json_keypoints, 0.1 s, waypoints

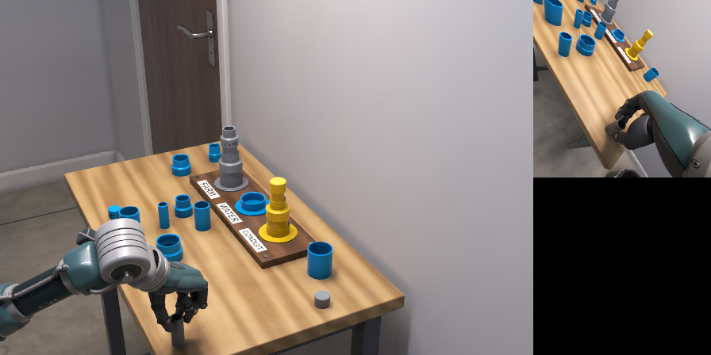R 293 -573 54, 0 0 -100, 96 27 0, 18, tips 15 31 125, 24 63 126, 6 64 126, -10 40 66, -21 40 59. Base. Camera -140 -1386 796, 54 70 -47, 79 -61 -1
{"arm": {"points": [293.1, -573.2, 173.9, 274.5, -578.5, 54.0, 310.9, -568.3, 53.8], "thumb": [15.0, 30.7, 124.6], "index": [23.9, 63.4, 125.9], "middle": [6.1, 63.7, 125.9], "ring": [-9.5, 40.2, 65.7], "little": [-20.9, 39.6, 59.1]}, "base": [0.0, 0.0, 0.000]}

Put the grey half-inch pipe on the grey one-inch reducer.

{"arm": {"points": [292.7, -573.3, 169.1, 282.0, -576.5, 49.2, 302.7, -570.7, 49.1], "thumb": [15.5, 34.3, 123.6], "index": [23.4, 59.5, 124.9], "middle": [6.1, 59.6, 124.9], "ring": [-9.6, 40.1, 65.2], "little": [-20.7, 39.6, 59.3]}}
